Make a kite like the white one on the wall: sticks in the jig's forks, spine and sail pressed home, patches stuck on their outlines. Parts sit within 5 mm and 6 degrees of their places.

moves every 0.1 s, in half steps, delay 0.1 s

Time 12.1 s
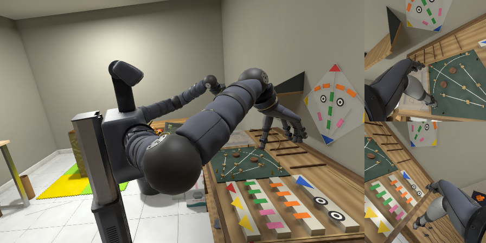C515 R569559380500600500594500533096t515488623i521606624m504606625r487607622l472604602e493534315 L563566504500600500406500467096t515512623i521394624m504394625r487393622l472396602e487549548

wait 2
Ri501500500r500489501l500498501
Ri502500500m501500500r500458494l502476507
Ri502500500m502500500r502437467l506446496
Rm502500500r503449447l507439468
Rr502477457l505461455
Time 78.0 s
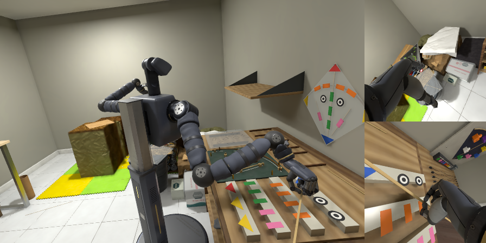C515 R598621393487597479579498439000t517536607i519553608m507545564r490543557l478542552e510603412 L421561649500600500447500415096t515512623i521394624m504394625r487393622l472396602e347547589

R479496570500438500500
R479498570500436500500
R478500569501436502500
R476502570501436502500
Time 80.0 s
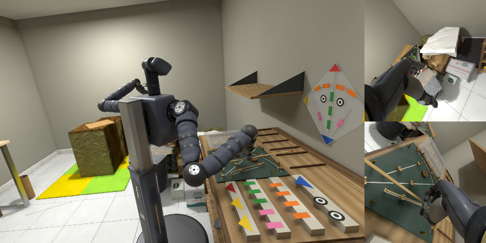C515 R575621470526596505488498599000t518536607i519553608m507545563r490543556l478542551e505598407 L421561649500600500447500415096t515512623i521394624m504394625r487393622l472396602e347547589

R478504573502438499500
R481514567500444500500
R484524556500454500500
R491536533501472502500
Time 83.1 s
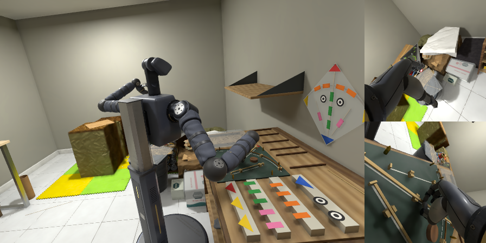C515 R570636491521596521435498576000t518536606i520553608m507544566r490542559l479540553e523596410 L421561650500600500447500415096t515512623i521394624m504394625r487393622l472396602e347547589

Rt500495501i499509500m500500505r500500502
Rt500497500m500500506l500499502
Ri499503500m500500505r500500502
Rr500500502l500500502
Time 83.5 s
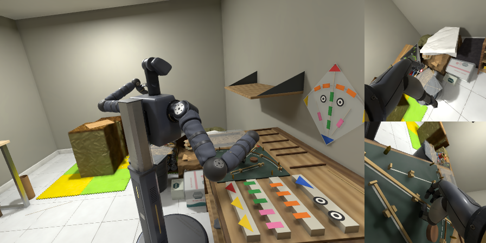C515 R570636491521596521435498576008t518531607i519563608m507544572r490541561l478540555e523596410 L421561650500600500447500415096t515512623i521394624m504394625r487393622l472396602e347547589

Ri499500499m500500502l500500502
Rr500500502
Rl500500502
R500496500r500500502
R500486500
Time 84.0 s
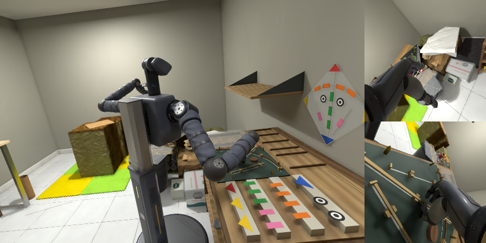C515 R570636491521596521435498576008t518531606i518563608m507544574r490541564l478540558e523596410 L421561650500600500447500415096t515512623i521394624m504394625r487393622l472396602e347547589

R500476500r500499501l501500501
R500466500r500499501
R500462500
R500462500l500499501
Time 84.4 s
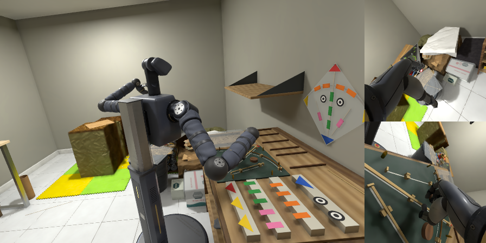C515 R570629491521596521435498576008t518531606i518563608m507544574r490540565l479540559e525595410 L421561650500600500447500415096t515512623i521394624m504394625r487393622l472396602e347547589

R500472500
hold
R500498500
R500500500
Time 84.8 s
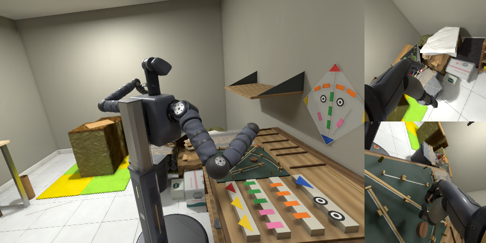C515 R570626491521596521435498576008t518531606i518563608m507544574r490540566l479539560e526594409 L421561650500600500447500415096t515512623i521394624m504394625r487393622l472396602e347547589

hold
R507500496501508502500
R520500491499522503500
R535500484499540503500
R548500479499552503500e479506496
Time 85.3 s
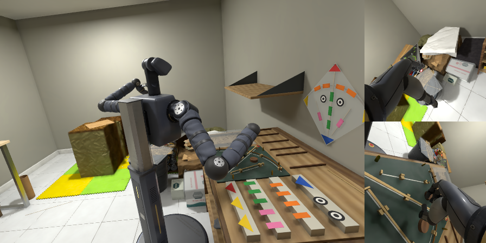C515 R574626489522596517447497585008t518531606i518563608m507544574r490540566l479539560e523595409 L421561650500600500447500415096t515512623i521394624m504394625r487393622l472396602e347547589

R556500476498560504500
R557500475499562505500
R559500474500564504500
R561500473499564503500
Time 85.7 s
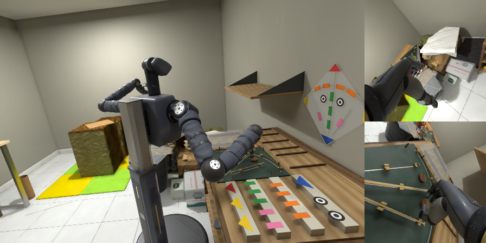C515 R584626484524597507484497599008t518531606i518563608m507544574r490540566l479539560e521596409 L421561650500600500447500415096t515512623i521394624m504394625r487393622l472396602e347547589

R563500472498562504500
R565500473500562504500
R569500471500564504500
R572500469500564504500
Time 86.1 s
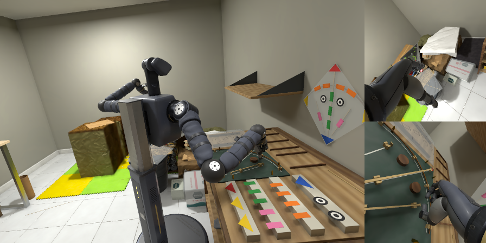C515 R598626478521598496531497595008t518531606i518563608m507544574r490540566l479539560e521598411 L421561650500600500447500415096t515512623i521394624m504394625r487393622l472396602e347547589

R577500466503562505500
R581500464503562505500
R586500461503562505500
R594500459505562504500
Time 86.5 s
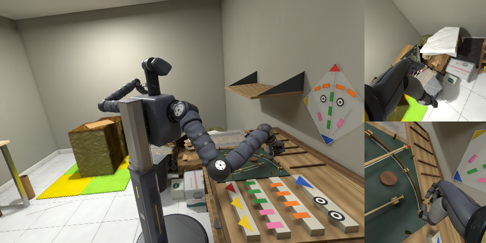C515 R617626469512599490574498567008t518531606i518563608m507544574r490540566l479539560e530599415 L421561650500600500447500415096t515512623i521394624m504394625r487393622l472396602e347547589

R599500456505560504500
R600500453505554504500
R600500453506548503500
R600500453508542502500
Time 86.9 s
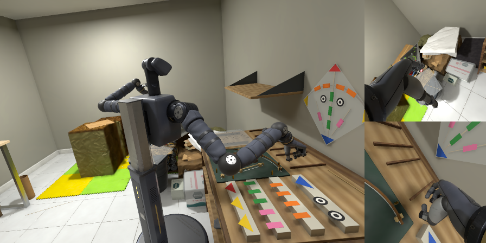C515 R635626460505599491593499536008t518531606i518563608m507544574r490540566l479539560e540598419 L421561650500600500447500415096t515512623i521394624m504394625r487393622l472396602e347547589

R602500452508534502500
R602500452505528501500
R598500454505522501500
R592500455507518500500
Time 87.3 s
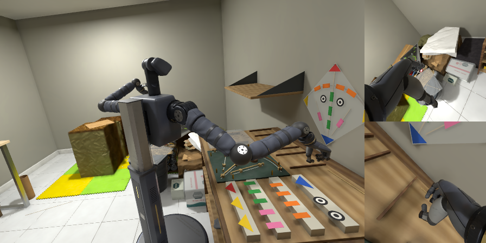C515 R656627450501600495599500512008t518531606i518563608m507544574r490540566l479539560e554592427 L421561649500600500447500415096t515512623i521394624m504394625r487393622l472396602e347547589

R583504460506514499500
R567510468503510498500
R545512478502506499500
R520508491
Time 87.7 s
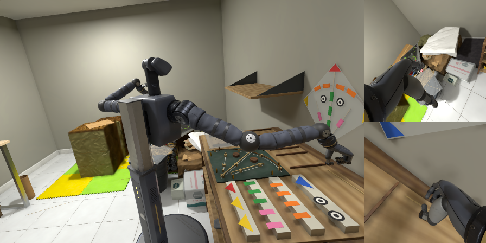C515 R672628442500600500600500502008t518531606i518563608m507544574r490540566l479539560e567584440 L422561650500600500447500415096t515512623i521394624m504394625r487393622l472396602e347547589

R506502499
R500500500500500500500
hold
hold
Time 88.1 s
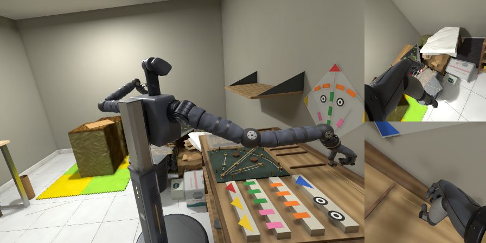C515 R674629441500600500600500502008t518531606i518563608m507544574r490540566l479539560e570581443 L421561649500600500447500415096t515512623i521394624m504394625r487393622l472396602e347547589

hold
R500526507
R499550510
R501560509
R500554504
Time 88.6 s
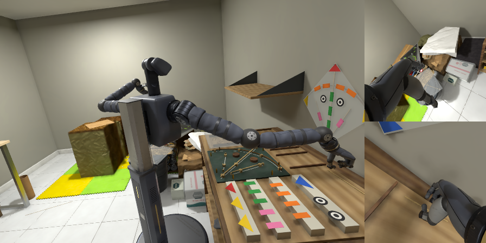C515 R674635443500600500600500502008t518531606i518563608m507544574r490540566l479539560e571583446 L421561650500600500447500415096t515512623i521394624m504394625r487393622l472396602e347547589

R499540503
R500524500
R500510500
R500504500
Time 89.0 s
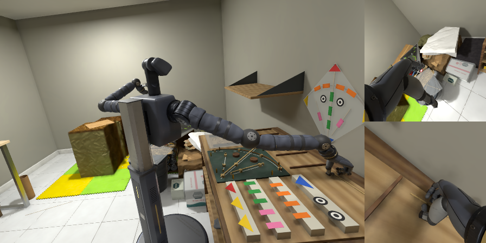C515 R674643443500600500600500502008t518531606i518563608m507544574r490540566l479539560e571584449 L422561650500600500447500415096t515512623i521394624m504394625r487393622l472396602e347547589

hold
Ri500500501
Rt500504500i500496501
Rt500505500
Ri501495500
